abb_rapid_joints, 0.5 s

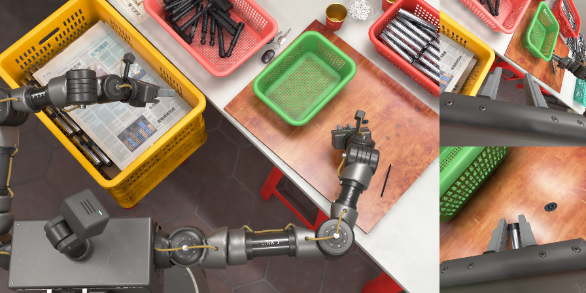R joints 105 93 -104 78 -53 12 -106, 474 -733 33, 64 5 -77, 7 -100 0, 22. L joints 111 -4 -72 85 -68 -1 -18, 511 -196 268, 29 -63 -72, -47 -75 47, 40. Torso joints 520. Camera -242 -405 1867, 34 3 -94, -1 -100 -4
T_ROB_R: MoveAbsJ [105.3,93.4,-103.7,77.8,-53.3,11.7,-106.1], vmax, fine, tool0;
T_ROB_R: g_MoveTo 21.7;
T_ROB_L: MoveAbsJ [110.5,-3.6,-72.4,84.7,-68.1,-1.4,-18.4], vmax, fine, tool0;
T_ROB_L: g_MoveTo 40.1;
Set_torso [519.7];

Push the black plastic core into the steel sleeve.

T_ROB_R: MoveAbsJ [104.5,93.3,-104.5,77.7,-51.7,12.0,-105.8], vmax, fine, tool0;
T_ROB_R: g_MoveTo 0.6;
T_ROB_L: MoveAbsJ [110.5,-3.7,-72.4,84.6,-68.1,-1.4,-18.4], vmax, fine, tool0;
